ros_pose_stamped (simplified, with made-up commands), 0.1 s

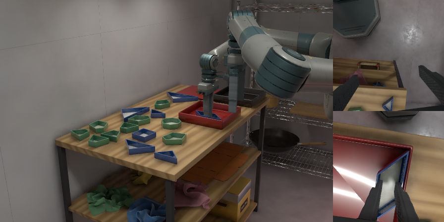R 623 -133 45, -1 1 -100, 21 98 1, 26. L 419 320 267, 0 0 -100, 0 100 0, 128. Base. Camera 234 1478 637, 33 -89 -33, -94 -34 -1
right_pose: {position: {x: 0.6232, y: -0.1327, z: 0.0449}, orientation: {x: -0.107, y: -0.994, z: -0.005, w: 0.004}}
right_gripper: {position: 0.0256}
left_pose: {position: {x: 0.4192, y: 0.3197, z: 0.2674}, orientation: {x: 0.000, y: -1.000, z: 0.000, w: 0.001}}
left_gripper: {position: 0.1280}
base: {forward: 0.0000, left: 0.0000, turn_left: 0.000}

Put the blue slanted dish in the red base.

right_pose: {position: {x: 0.6231, y: -0.1324, z: 0.0321}, orientation: {x: -0.107, y: -0.994, z: -0.005, w: 0.004}}
right_gripper: {position: 0.0337}
left_pose: {position: {x: 0.4189, y: 0.3196, z: 0.2675}, orientation: {x: 0.000, y: -1.000, z: 0.000, w: 0.001}}
